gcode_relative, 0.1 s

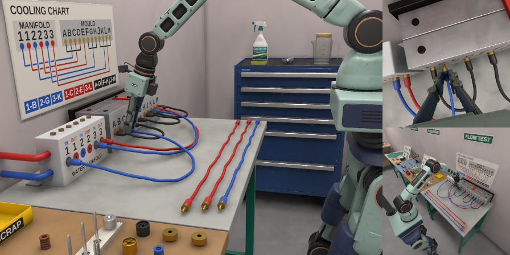R 713 27 76, 34 -1 -94, 0 -100 0, 16. Base. Camera 185 1081 398, 28 -92 -28, -96 -28 -3

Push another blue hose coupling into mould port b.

G91 G1 X-0.1 Y-0.5 Z0.0 A0.0 B0.0 C0.0 S0.2
